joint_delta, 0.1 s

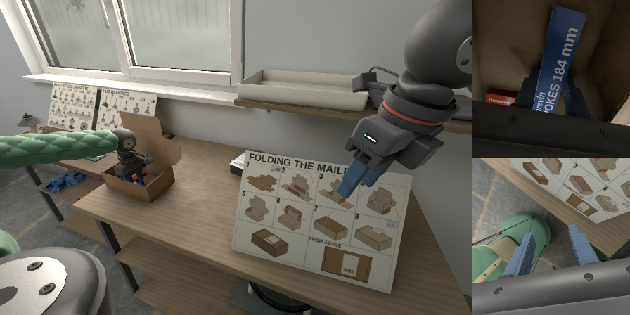R joints 100 27 -68 131 -75 95 -136, 461 53 1115, 9 18 -98, 90 -44 0, 48. L joints 77 107 -92 110 88 -75 -75, 439 784 778, 0 0 -100, -98 -21 0, 34. Torso joints 544. Base. Camera 131 58 1326, 69 50 -52, 58 -81 0

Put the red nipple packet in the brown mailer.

L500500501503500499504493
